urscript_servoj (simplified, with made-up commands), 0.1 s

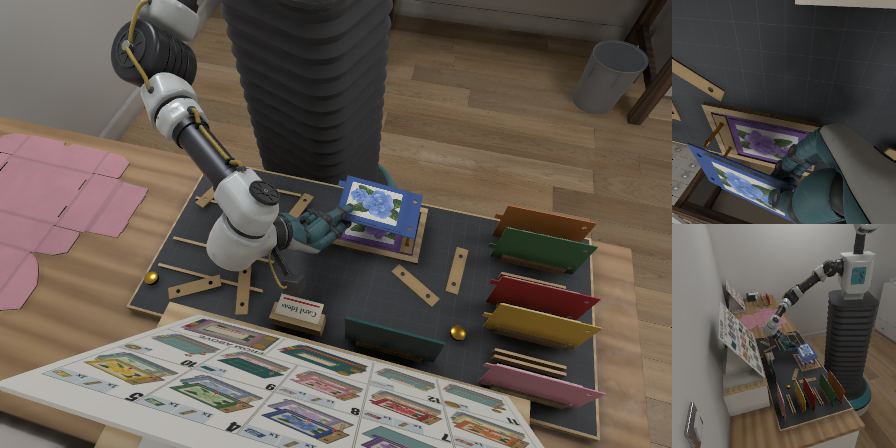R joints 2 55 73 109 -86 86, 372 -400 97, 25 97 1, -4 2 -100, 1, tips 15 39 125, 23 55 126, 7 54 125, -10 43 55, -22 42 51. Torso joints 428. Base. Camera 621 -739 725, -34 41 -85, 80 60 -3
servoj([0.0280, 0.9621, 1.2773, 1.9078, -1.4994, 1.4927])
rq_move(253)
set_thumb([0.015, 0.039, 0.125])
set_index([0.023, 0.055, 0.126])
set_middle([0.007, 0.054, 0.125])
set_ring([-0.010, 0.043, 0.055])
set_little([-0.022, 0.042, 0.051])
set_torso([0.428])
set_base([0.000, 0.000, 0.0000])

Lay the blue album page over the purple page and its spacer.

servoj([0.0140, 0.9467, 1.2715, 1.8997, -1.4614, 1.4511])
rq_move(255)
set_thumb([0.016, 0.050, 0.122])
set_index([0.022, 0.050, 0.124])
set_middle([0.006, 0.049, 0.123])
set_ring([-0.010, 0.044, 0.055])
set_base([0.000, 0.000, -0.0002])
